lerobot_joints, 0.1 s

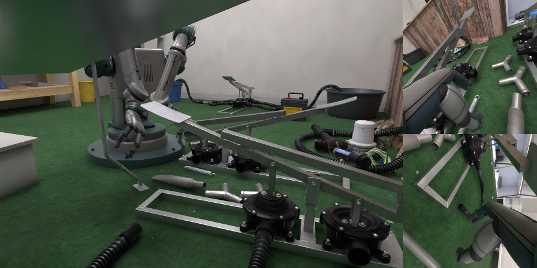R joints 138 -11 5 114 59 32 -98, 546 -233 206, 3 -64 -76, 96 22 -16, 67, tips 15 6 122, 23 89 123, 6 89 123, -9 31 78, -19 32 70. L joints 124 -11 33 105 72 77 -25, 496 68 165, 29 0 -96, -29 -95 -9, 68, tips 15 -6 122, 23 -89 123, 6 -89 123, -8 -32 78, -18 -32 71. Torso joints 131. Camera 1438 -479 495, -82 51 -26, 53 85 0
{"right_j1.pos": 137.9, "right_j2.pos": -10.7, "right_j3.pos": 5.2, "right_j4.pos": 113.6, "right_j5.pos": 59.3, "right_j6.pos": 32.3, "right_j7.pos": -98.4, "right_grip.pos": 72, "right_thumb_x.pos": 14.6, "right_thumb_y.pos": 6.4, "right_thumb_z.pos": 122.0, "right_index_x.pos": 23.3, "right_index_y.pos": 88.5, "right_index_z.pos": 122.9, "right_middle_x.pos": 6.0, "right_middle_y.pos": 88.8, "right_middle_z.pos": 122.6, "right_ring_x.pos": -8.6, "right_ring_y.pos": 31.2, "right_ring_z.pos": 78.0, "right_little_x.pos": -18.5, "right_little_y.pos": 32.3, "right_little_z.pos": 70.3, "left_j1.pos": 123.7, "left_j2.pos": -11.3, "left_j3.pos": 32.7, "left_j4.pos": 104.7, "left_j5.pos": 72.4, "left_j6.pos": 77.2, "left_j7.pos": -24.8, "left_grip.pos": 73, "left_thumb_x.pos": 15.1, "left_thumb_y.pos": -6.2, "left_thumb_z.pos": 122.0, "left_index_x.pos": 23.4, "left_index_y.pos": -88.7, "left_index_z.pos": 122.9, "left_middle_x.pos": 5.9, "left_middle_y.pos": -89.2, "left_middle_z.pos": 123.0, "left_ring_x.pos": -8.5, "left_ring_y.pos": -31.8, "left_ring_z.pos": 78.3, "left_little_x.pos": -18.1, "left_little_y.pos": -31.8, "left_little_z.pos": 70.6, "t1.pos": 131.4}

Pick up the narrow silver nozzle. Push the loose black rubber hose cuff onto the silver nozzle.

{"right_j1.pos": 138.7, "right_j2.pos": -10.8, "right_j3.pos": 5.2, "right_j4.pos": 113.8, "right_j5.pos": 60.4, "right_j6.pos": 31.9, "right_j7.pos": -99.2, "right_grip.pos": 73, "right_thumb_x.pos": 14.6, "right_thumb_y.pos": 6.1, "right_thumb_z.pos": 122.0, "right_index_x.pos": 23.3, "right_index_y.pos": 88.8, "right_index_z.pos": 123.3, "right_middle_x.pos": 6.0, "right_middle_y.pos": 89.0, "right_middle_z.pos": 122.6, "right_ring_x.pos": -8.6, "right_ring_y.pos": 31.1, "right_ring_z.pos": 77.6, "right_little_x.pos": -18.1, "right_little_y.pos": 32.6, "right_little_z.pos": 70.8, "left_j1.pos": 124.4, "left_j2.pos": -10.9, "left_j3.pos": 33.0, "left_j4.pos": 105.2, "left_j5.pos": 72.6, "left_j6.pos": 77.3, "left_j7.pos": -25.2, "left_grip.pos": 73, "left_thumb_x.pos": 15.1, "left_thumb_y.pos": -6.2, "left_thumb_z.pos": 122.3, "left_index_x.pos": 23.3, "left_index_y.pos": -88.7, "left_index_z.pos": 123.4, "left_middle_x.pos": 5.8, "left_middle_y.pos": -89.4, "left_middle_z.pos": 123.1, "left_ring_x.pos": -8.5, "left_ring_y.pos": -31.8, "left_ring_z.pos": 78.1, "left_little_x.pos": -17.4, "left_little_y.pos": -32.0, "left_little_z.pos": 70.9, "t1.pos": 105.9}
